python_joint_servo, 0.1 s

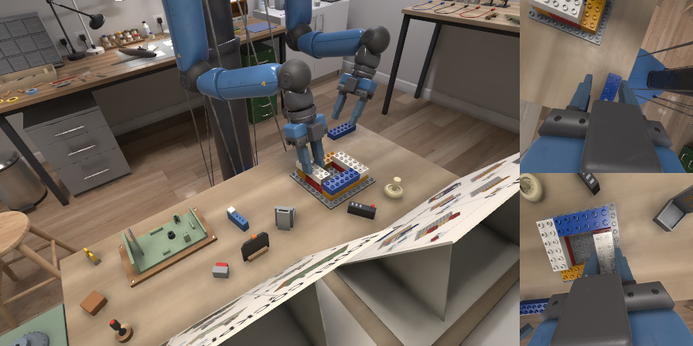R joints -8 -11 117 -8 -87 22, 431 -193 59, 33 -8 -94, -24 -97 0, 30. L joints -13 -5 110 29 -99 -75, 387 36 70, -4 -49 -87, -100 7 0, 50. Torso joints 768. Base. Camera 729 -670 530, -54 52 -66, 74 67 -8
right.servo_j([-0.148, -0.199, 2.043, -0.131, -1.521, 0.377])
right.gripper.move(0.030)
left.servo_j([-0.223, -0.081, 1.916, 0.510, -1.732, -1.312])
left.gripper.move(0.050)
torso.move(0.768)
base.move(0.000, 0.000, 0.000)

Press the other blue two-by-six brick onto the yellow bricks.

right.gripper.move(0.021)
left.servo_j([-0.190, -0.079, 1.905, 0.512, -1.805, -1.469])
